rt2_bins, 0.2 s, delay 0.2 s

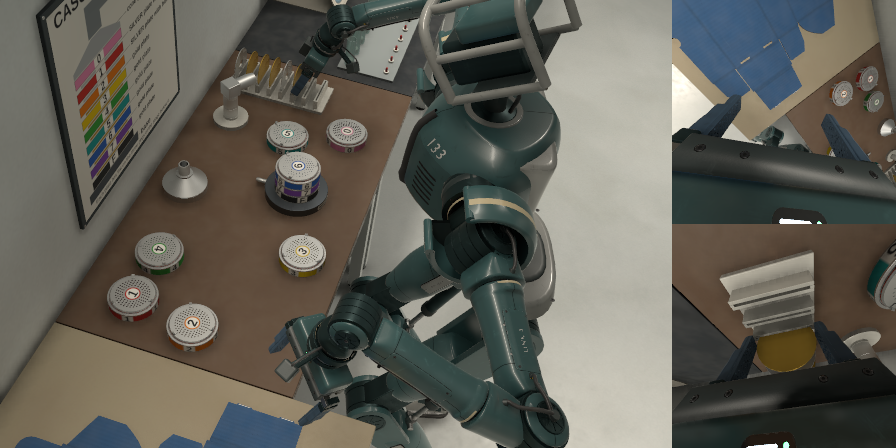R 365 -522 814, 38 -10 -92, 27 96 0, 79. L 335 447 1014, 36 -8 -93, 45 -86 25, 110. Base. Camera 344 1127 2141, -4 -67 -74, -100 -3 9

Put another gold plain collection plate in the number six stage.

0 128 128 136 128 128 128 86 128 128 128 128 128 128 0 128 128 128
